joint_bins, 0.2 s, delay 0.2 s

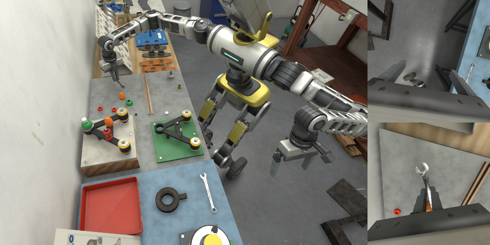R joints 70 77 -76 81 -94 84 98, 419 -510 73, 0 0 -100, -100 7 0, 12. L joints 133 98 -113 129 -98 109 -92, 303 434 208, 13 22 -97, 87 -50 0, 110. Torso joints 324. Base. Camera 793 411 836, -45 -44 -78, -73 68 3

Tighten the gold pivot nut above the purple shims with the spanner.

127 132 129 146 127 129 115 0 128 128 128 128 128 128 128 255 128 128 128 128
